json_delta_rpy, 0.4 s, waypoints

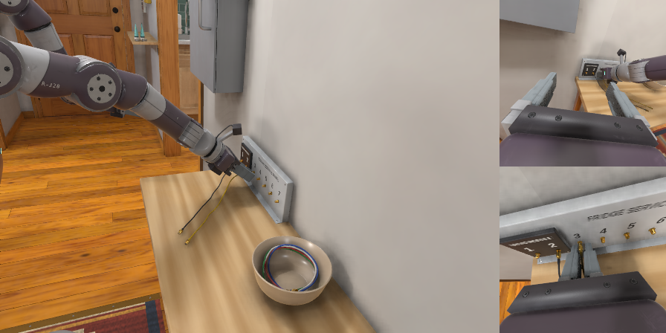R 722 -44 42, 76 -10 -64, -14 -99 -1, 12. L 520 194 186, 88 -44 -18, -44 -90 4, 94. Base. Camera 281 -774 499, 47 76 -45, 87 -49 7

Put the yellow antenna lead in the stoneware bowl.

{"right": {"position": {"x": -0.1, "y": 0.2, "z": -0.6}, "grip": 0.00}, "left": {"position": {"x": 0.2, "y": 0.1, "z": -0.1}}, "base": {"forward": 0.0, "left": -0.1, "turn_left": 0.0}}
